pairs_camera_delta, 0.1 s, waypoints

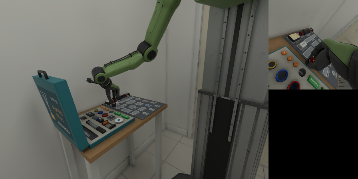R -134 74 778, 6 94 33, 43 -32 84, 16, tips 16 31 124, 24 60 125, 6 63 125, -10 42 56. Base. Camera 1159, -6 -96 -27

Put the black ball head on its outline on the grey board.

position x=+43 y=-23 z=+60 rotation rx=+2.2 ry=-12.8 rz=-2.7 grip=-14 thumb thumb_x=+0 thumb_y=+10 thumb_z=-3 index index_x=-1 index_y=-4 index_z=-1 middle middle_x=+0 middle_y=-6 middle_z=-2 ring ring_x=+0 ring_y=+0 ring_z=+0 | base forward=+0 left=+0 turn_left=+0.0
